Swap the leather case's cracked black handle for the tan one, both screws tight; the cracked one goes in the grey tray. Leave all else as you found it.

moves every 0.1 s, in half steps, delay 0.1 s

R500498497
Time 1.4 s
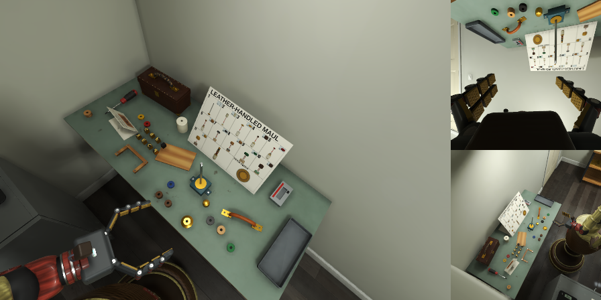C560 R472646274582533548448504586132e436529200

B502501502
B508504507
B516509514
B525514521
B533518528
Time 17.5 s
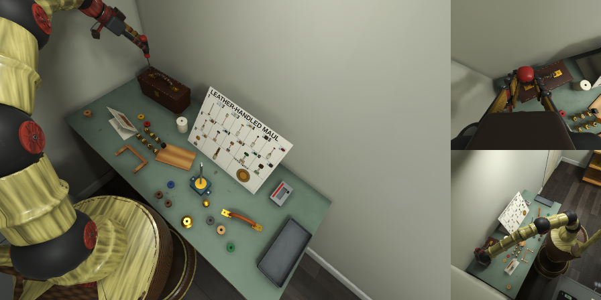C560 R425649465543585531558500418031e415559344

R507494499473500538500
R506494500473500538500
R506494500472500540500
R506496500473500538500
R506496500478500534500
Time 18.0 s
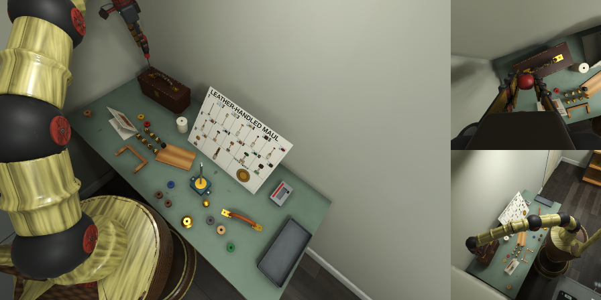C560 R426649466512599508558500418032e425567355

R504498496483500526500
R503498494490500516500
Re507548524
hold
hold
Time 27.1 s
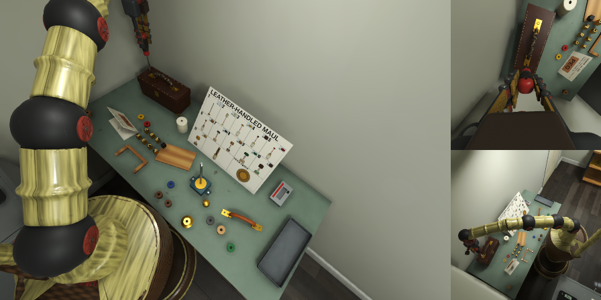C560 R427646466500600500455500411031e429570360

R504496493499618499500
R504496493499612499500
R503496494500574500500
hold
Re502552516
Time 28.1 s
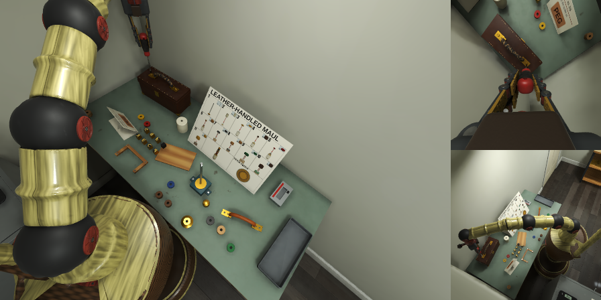C560 R428647466500600500403500475031e429570360

R501512493500492500500
R500512494500454500500
R499506499501412501500
R497502497501386501500
R497500497501380501500
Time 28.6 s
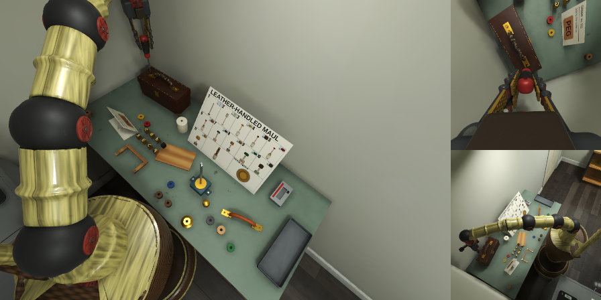C560 R427649466500600500428500431031e429571360

R497500497501378501500
R499500496501378501500
R497500494500380503500
R499500493500380503500
R499500493501380501500
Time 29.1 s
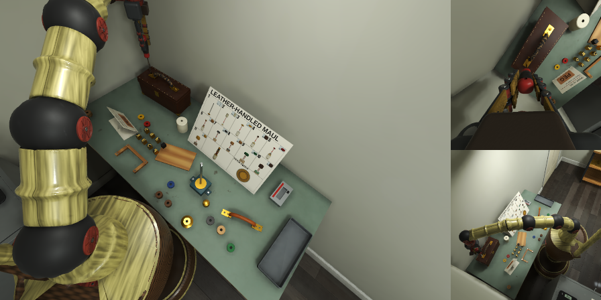C560 R426649466501600500525500403031e428571360

R498498490501380501500
R498498490500380503500
R500498492499380501500
R501498493499380501500
R501498490499378501500
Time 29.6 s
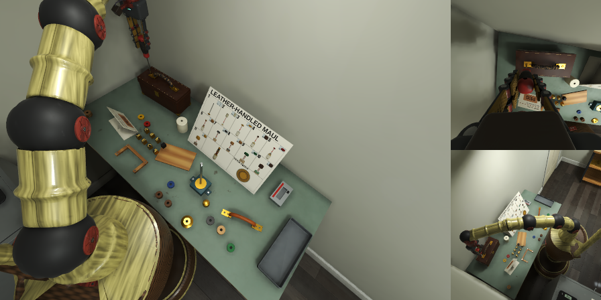C560 R426649465501600500596499474031e428569359

R503498491499378501500
R503498491499380501500
R504498493499380501500
R506498491499380501500
R506498491501380501500
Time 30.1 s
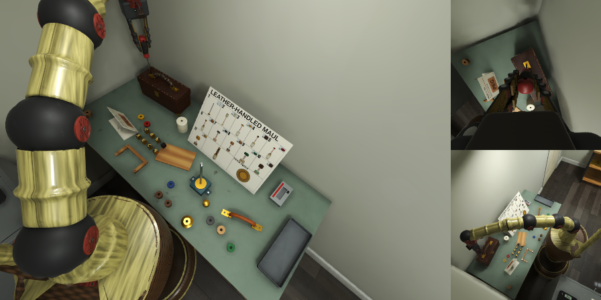C560 R426649465500600500570500571031e429569359

R504498493500380500500
R504498496500378500500
R504498496500378500500
R504498496500380500500
R504498496500390500500
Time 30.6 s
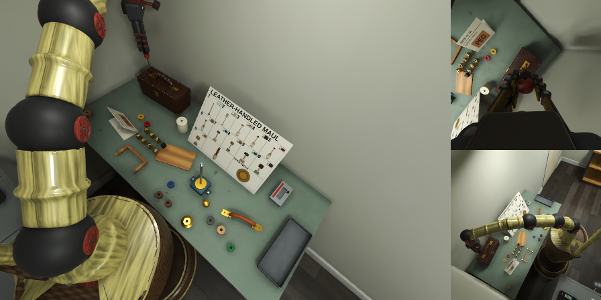C560 R427649464500600501473499596031e429568358

R503490497500436500500
R501482496499494501500
R500478494499554501500
R499482493500594500500
R499492493499614499500
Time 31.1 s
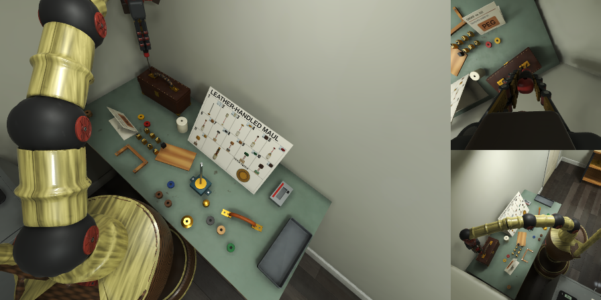C560 R427646464500600500478500598031e429567358

R500496494499618499500
R500496497499618499500
R500496497500618500500
R497494497500618500500
R499496496500618500500
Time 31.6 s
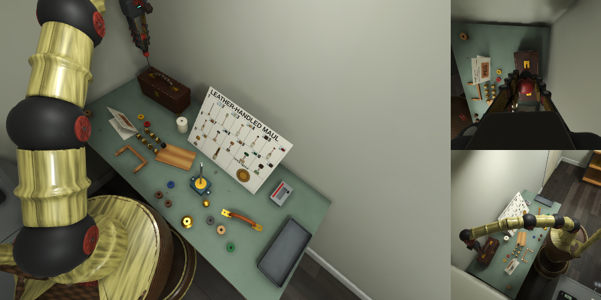C560 R427646464500600500573500569031e429567358

R499496499500618500500
R500496497499618501500
R501494499499618501500
R501496499500618500500
R501496499500618500500
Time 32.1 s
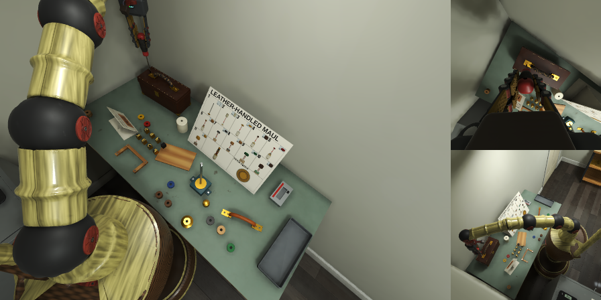C560 R426646465500600500596500473031e428569359

R501496499500620500500
R504496499500620500500
R504496499500618500500
R504496499500618500500
R504494496500618500500
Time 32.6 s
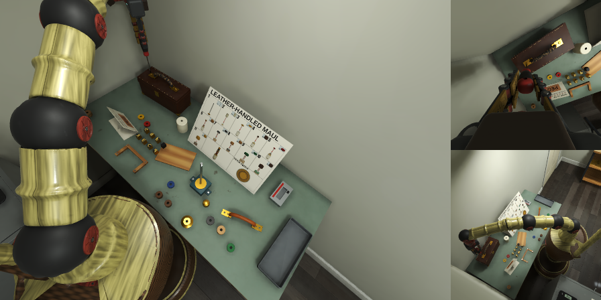C560 R426646466500600500525500403031e429569359

R504496496499618501500
R504494496499618501500
R506496494500618500500
R506496494499618499500
R504496493499620499500
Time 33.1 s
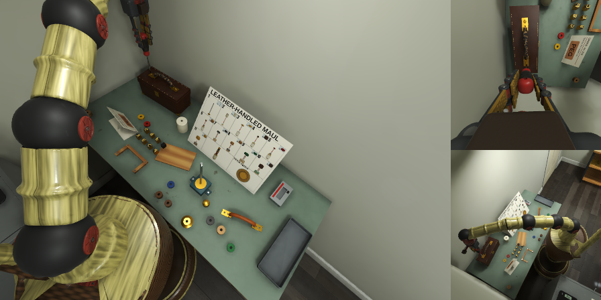C560 R427646466500600500438500422031e429569360

R503496494500612500500
R503496494500572500500
R503494494500530500500
hold
hold
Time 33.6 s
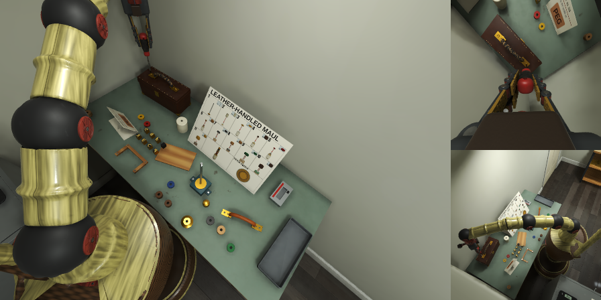C560 R428646466500600500403500475031e429569359

hold
R501506496
R501512496500492500500
R501514496501454501500
R500506497501410501500
R499500496501386501500
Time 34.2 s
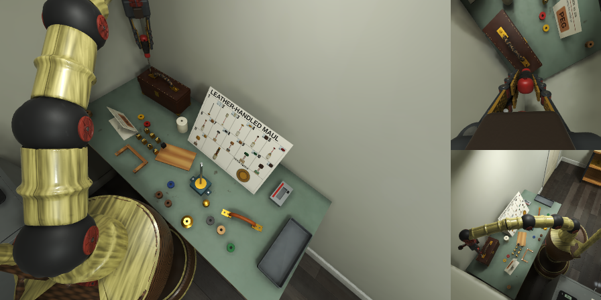C560 R428649466500600500415500447031e429570360

R496500496503380500500
R496500496501380501500
R499500496500380500500
R499500496499380501500
R499500493500378503500
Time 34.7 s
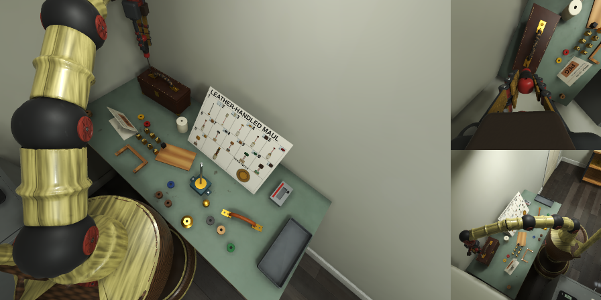C560 R427649466501600500504500400031e428570360

R500500492500378503500
R500500492501380501500
R500500492500380500500
R500500492499380501500e500530514
R501500493499380501500
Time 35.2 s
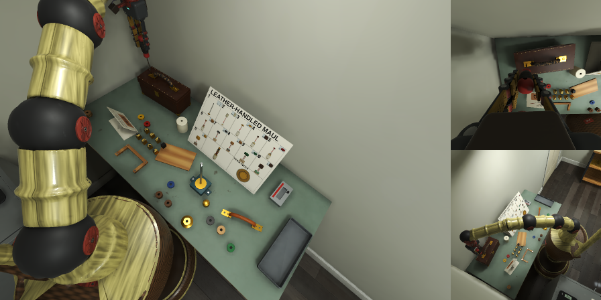C560 R426649465501600501589500455031e428569359

R503500491499380501500
R503500491500380500500
R503500491500380500500
R504500493499380501500
R504500493499380501500
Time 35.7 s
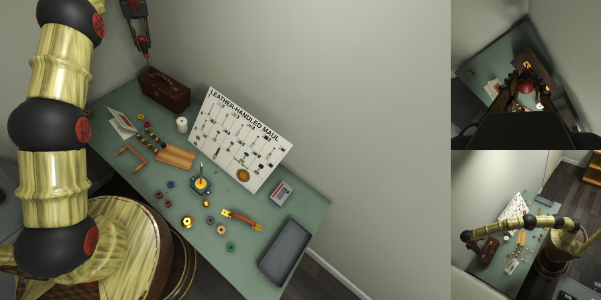C560 R426649465500600501584499555031e428568358

R506500494499378501500
R504500493500378500500
R506498494500380500500
R506498494500380500500
R504498496500380500500
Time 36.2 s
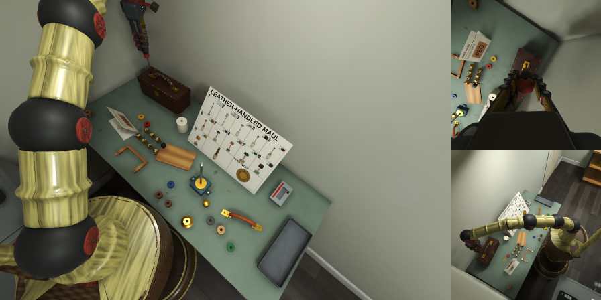C560 R427649465500600500494500600031e429568358

R504498496500388500500
R503490494
R503482494500494500500
R501478493500554500500
R500482494499594501500
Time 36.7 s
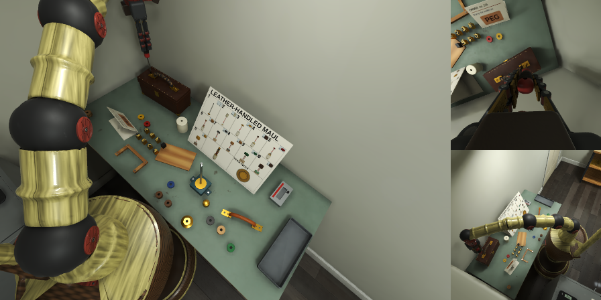C560 R427647464500600500460500592031e429567358

R497492494499614501500
R499498496499618499500
R499498496499618499500
R499496496500618500500
R499494496500618500500
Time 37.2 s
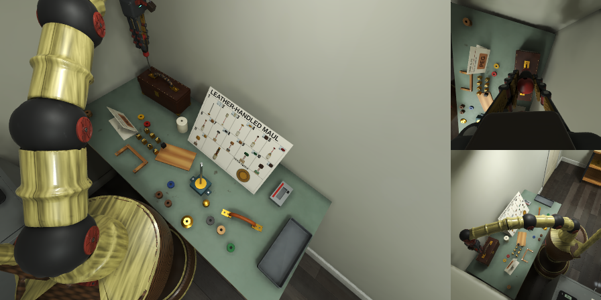C560 R427646464500600500557500582031e429568358

R499494496500618500500
R499496499500618500500
R500496500499618501500
R501496499499618501500
R501496499500620500500
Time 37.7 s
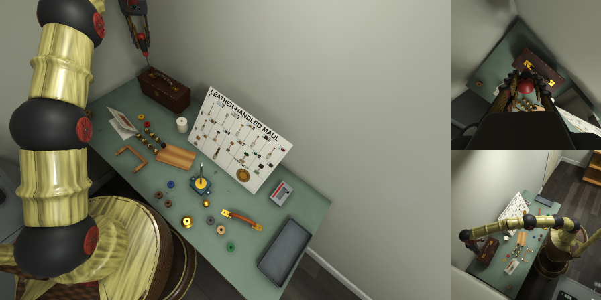C560 R426646465500600500600500493031e428569359

R501496499500620500500
R501494499500618500500
R504496499500618500500
R504496499500618500500
R506496497499618501500
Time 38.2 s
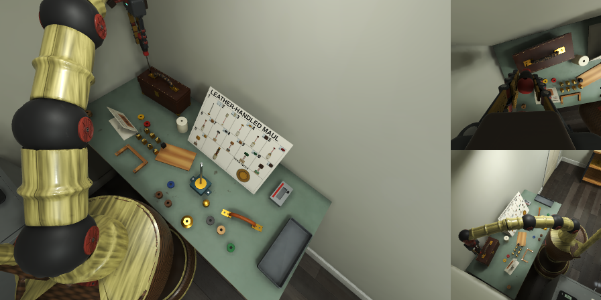C560 R426646466500600500554500416031e428569359

R504494496499618501500
R504496496500618500500
R504496496500618500500
R504496496500618500500
R506496494500620500500
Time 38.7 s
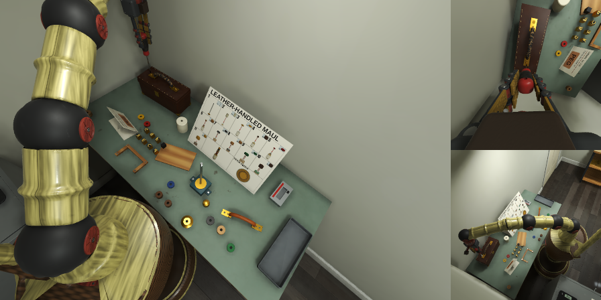C560 R427646466500600500455500411031e429570360

R504496493499620499500
R504496493497612500500
R503496494500572500500
hold
R500496494500504500500
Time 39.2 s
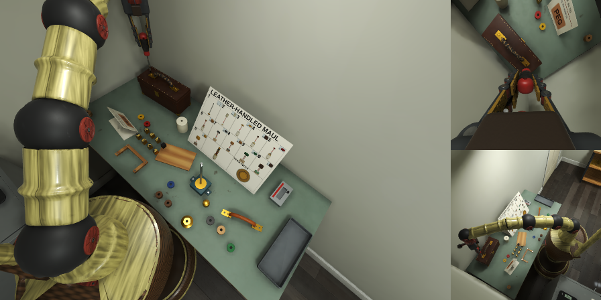C560 R428646466500600500403500474031e429569359

hold
hold
hold
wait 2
R504504496
R504512496501494501500
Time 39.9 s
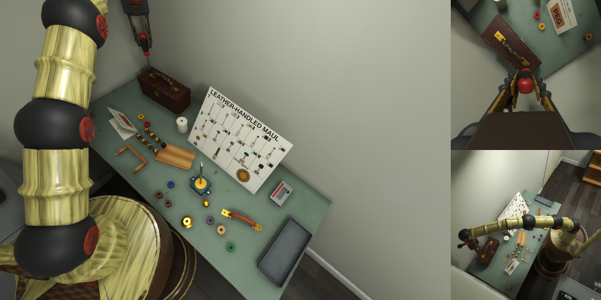C560 R427646466500600500403500474031e429570360

R501514496501454501500
R500506497503410500500
R497500497501386499500
R497500497501382499500
R499500496501380501500
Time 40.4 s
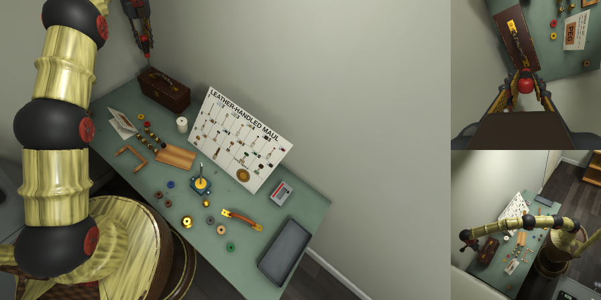C560 R427648466500600500436500423031e429570360

R500500494501378501500
R500500494501378501500
R499500496500380500500
R499500496500380500500
R499500493500380500500
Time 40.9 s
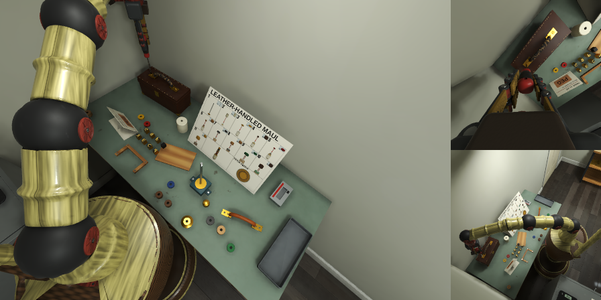C560 R426648466501600500535500406031e428570360

R500500492501380501500
R501500490501380501500
R503500491500380503500
R501500493499380501500
R501500493500378500500
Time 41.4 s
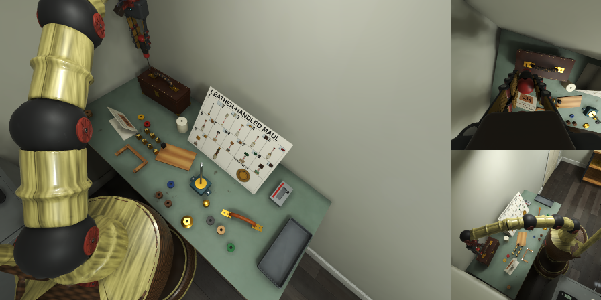C560 R426648465500600501599500484031e429569359

R503498491500378500500
R504498490500380500500
R504498493500380500500
R504498493500380500500
R506498494500380500500
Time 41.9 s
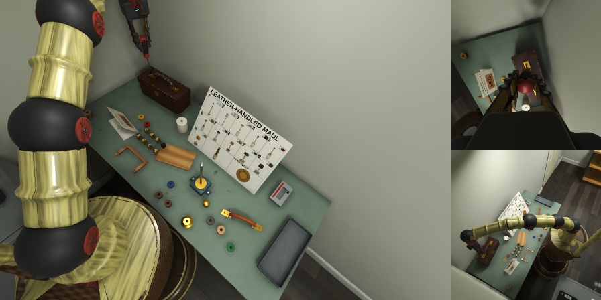C560 R427648464500600501562499578031e429567358

R506498494500380500500
R504498496500378500500
R503498497499378499500
R503498497500388497500
R504490496500436500500
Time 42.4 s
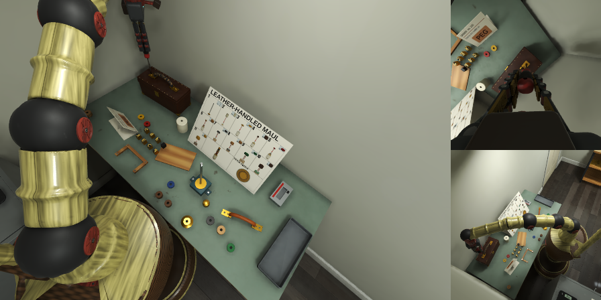C560 R427648465500600500463500593031e429568359

R503482494500494500500
R501478493500554500500
R499484493499594499500
R497492494499614499500
R497494497500618500500
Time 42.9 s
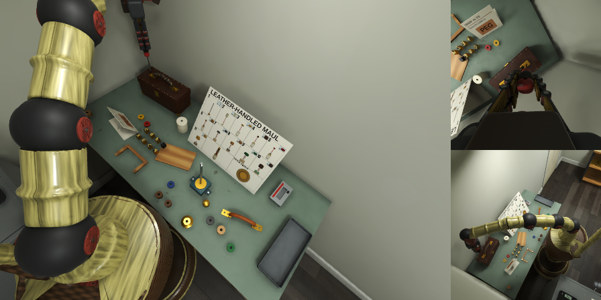C560 R427646464500600500488500599031e429567358

R497496497500618500500
R499496496499618501500
R499494496499618501500
R500494497500618500500
R500496497500618500500
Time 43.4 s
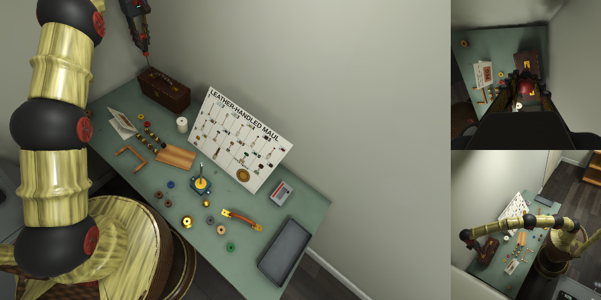C560 R426646464500600500579500561031e429567358

R500496497500618500500
R501496499499620501500
R501496499499620501500
R503498500500618500500
R501496499500618500500
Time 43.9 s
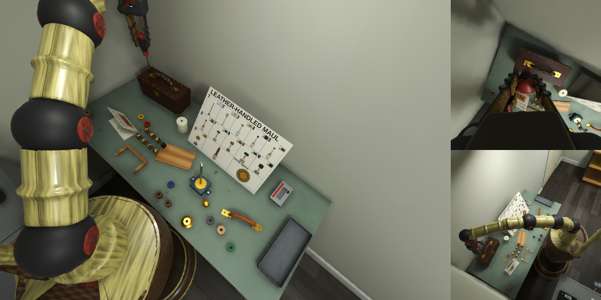C560 R426646465500600500593500462031e429568359

R501494499500618500500
R503494497500618500500
R506496497499618501500
R506496497499618501500
R506496497499618501500
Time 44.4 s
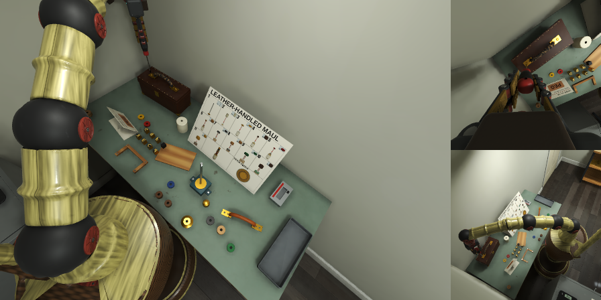C560 R426646466500600500526500403031e429569359

R504496496499618499500
R504498496499620499500
R503496494500620500500
R504496493500618500500
R504494493500610500500
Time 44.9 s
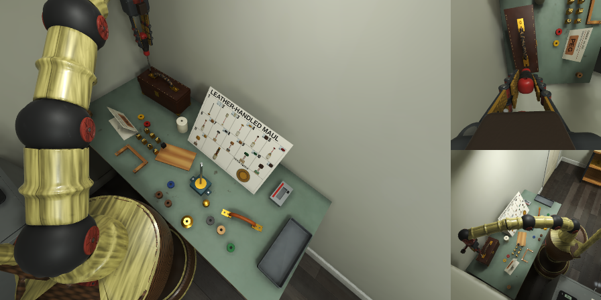C560 R427646466500600500423500437031e429569359

R504496493500572500500
R503496494500530500500
hold
R501496496
R501496496500500500500
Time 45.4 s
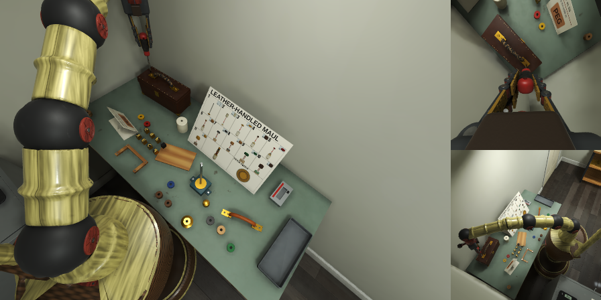C560 R428646466500600500403500474031e429569359

hold
hold
R501504496
R500512494500492500500
R499512496500454500500
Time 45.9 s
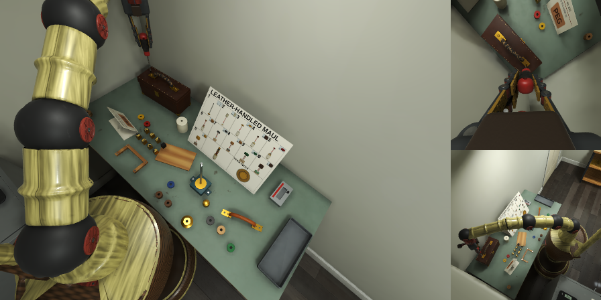C560 R428647466500600500404500473031e429570360

R500506497503410500500
R500500497503386500500
R499498496501380501500
R497498497501380501500
R497498497501380501500
